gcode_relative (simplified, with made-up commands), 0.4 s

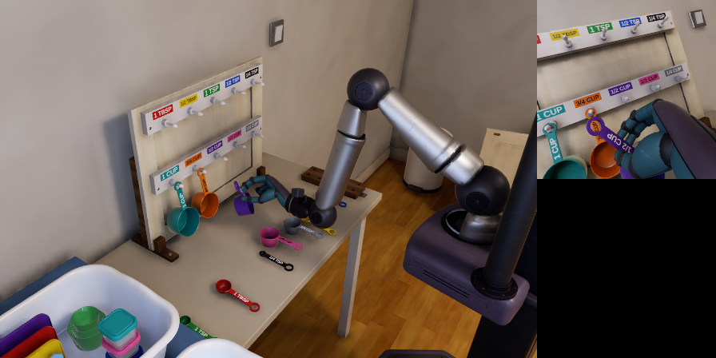R 607 245 164, 69 64 -34, 71 -53 45, 12, tips 15 34 124, 24 61 125, 6 60 125, -10 43 56, -22 41 51. Base. Camera -231 987 904, 60 -60 -52, -70 -71 1

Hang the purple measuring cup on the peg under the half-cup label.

G91 G1 X23.3 Y-20.4 Z2.0 A9.7 B2.4 C-12.8 S0.0
